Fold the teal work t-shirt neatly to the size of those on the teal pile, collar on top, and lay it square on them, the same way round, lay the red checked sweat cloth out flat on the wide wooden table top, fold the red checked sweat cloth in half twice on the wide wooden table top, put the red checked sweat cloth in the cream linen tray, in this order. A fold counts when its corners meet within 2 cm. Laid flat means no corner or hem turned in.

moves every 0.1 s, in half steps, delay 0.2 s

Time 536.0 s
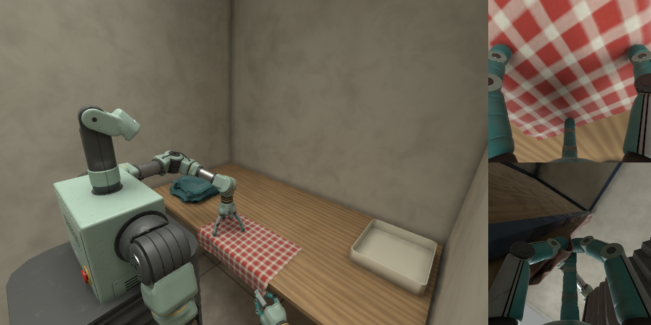C521 R519698410459509591409500459003t500489646i508504644m493504645e483674325 L483679490500600500431500428142t500582647i571459646m429459646e417596500

Ri501501501m499500501
Re510494490 Lm502501501
Rt500499500e523486475
Rm499500500e534480461
Ri501500501e541476459 Lt500499500i499499501
Re543474460
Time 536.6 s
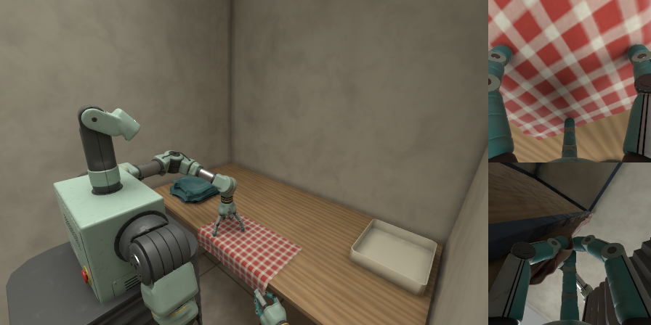C521 R519698410459509591409500459004t500489646i508505645m492505646e485674324 L483679490500600500431500428142t500582647i571459646m429459647e418596500

R498496499500502500500m500501501e539474465 Lt500499499
R498498499498506499500e516486477
R498498499498510499500e487500487
R497498497498518499500e457516496 Lt500501500
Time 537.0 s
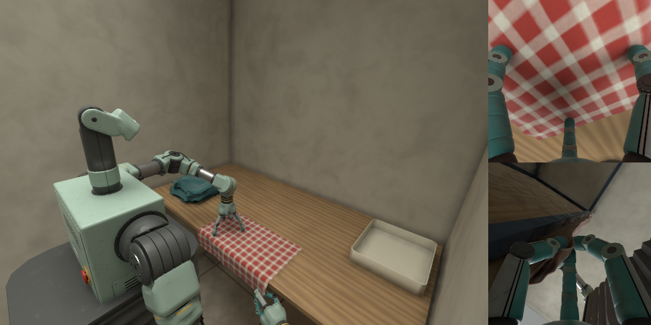C521 R520698410459509591409500459006t500488646i510505646m491505646e491669316 L483679490500600500431500428142t500582646i571459647m429459647e417596500

R496496499499524502500e436522500 Lt500501501i500500501
R493496499497530500500
R494496501497534500500
R494498498497538500500 Li499501500
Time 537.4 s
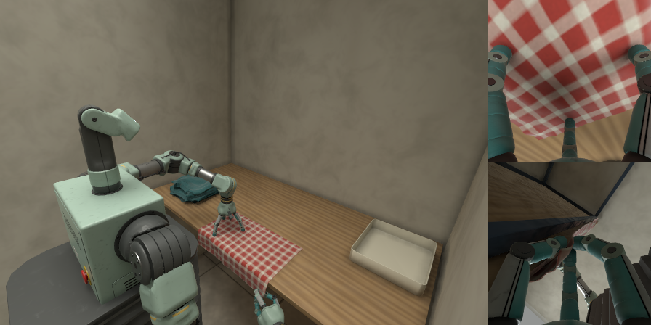C521 R520698410468510594405500468006t500488646i510505646m491506647e486670314 L483679490500600500431500428142t500582646i571458647m429459647e417596500

R496498499497540500500 Lm501501500
R494498498497540500500 Lt500499500
R494496501498538499500 Li499501500
R493498499498538499500
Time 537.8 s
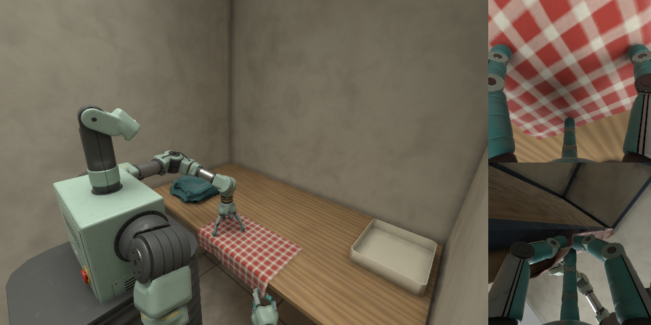C521 R519698410489512599401499489006t500488646i510505646m491506647e472673312 L483679490500600500431500428142t500583647i571459647m429459647e417596500

R494496501498540499500
R493498499496540499500 Li498501500
R496496499497538500500
R496496499497534500500
